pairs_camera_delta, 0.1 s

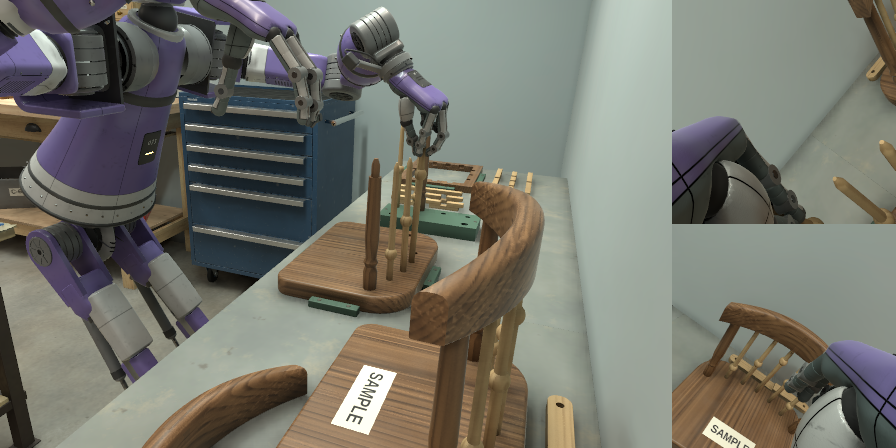R -80 -129 574, -2 94 34, 93 14 -33, 96, tips 15 -12 123, 21 106 124, 4 106 125, -13 107 122. L 154 -136 929, 5 90 43, -81 -22 55, 0, tips 14 -38 124, 23 -46 124, 6 -57 126, -10 -40 60. Base. Camera 448, 2 -94 -35

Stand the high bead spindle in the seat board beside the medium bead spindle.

L: position x=+0 y=+4 z=+1 rotation rx=+0.0 ry=+0.0 rz=-0.1 thumb thumb_x=+1 thumb_y=-4 thumb_z=-1 index index_x=+1 index_y=-4 index_z=+1 middle middle_x=+0 middle_y=+4 middle_z=-1 ring ring_x=+0 ring_y=-1 ring_z=+0
